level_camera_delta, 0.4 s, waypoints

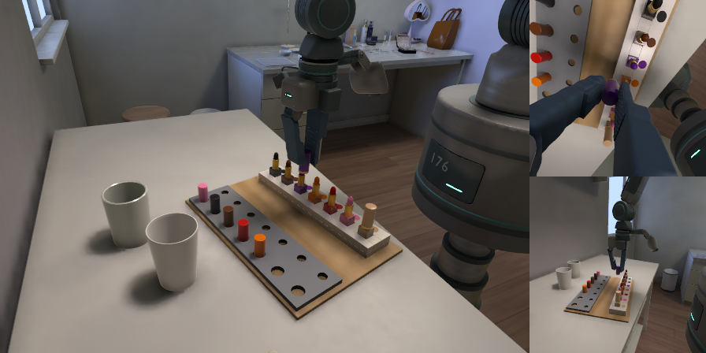R 90 290 586, 0 100 -1, 80 1 60, 18. Base. Camera 419, 1 50 87, 100 -3 0

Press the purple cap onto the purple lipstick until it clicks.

R503509542501500500482 B500500500
